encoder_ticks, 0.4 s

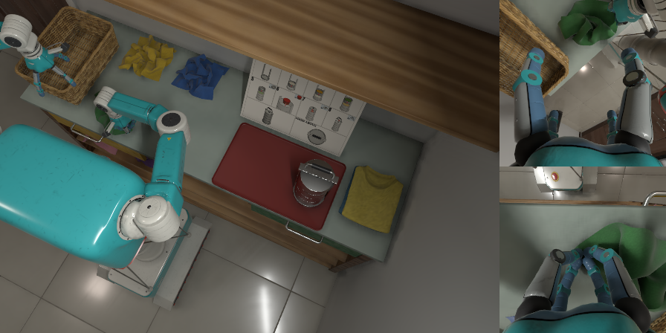R joints 78 -4 -82 70 74 -80 45, 352 120 14, 1 0 -100, 71 71 1, 5, tips 0 -9 123, 11 0 123, 0 10 124, -9 0 124. L joints 65 77 -36 128 -74 106 -22, 339 299 275, -1 0 -100, 0 -100 0, 126, tips 0 73 123, 73 0 123, 0 -73 123, -73 0 123. Torso joints 450. Base. Camera -44 -583 1330, 31 14 -94, 40 -92 0
2939,2006,1111,2847,2886,1135,2559,5,0,-9,123,11,0,123,0,10,124,-9,0,124,2784,2921,1635,3504,1209,3254,1801,126,0,73,123,73,0,123,0,-73,123,-73,0,123,450,0,0,2048

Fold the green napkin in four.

2939,2005,1111,2845,2886,1135,2558,0,0,-1,124,2,0,125,0,-1,125,2,0,125,2784,2921,1635,3503,1209,3254,1800,126,0,73,123,73,0,123,0,-73,123,-73,0,123,450,0,0,2048
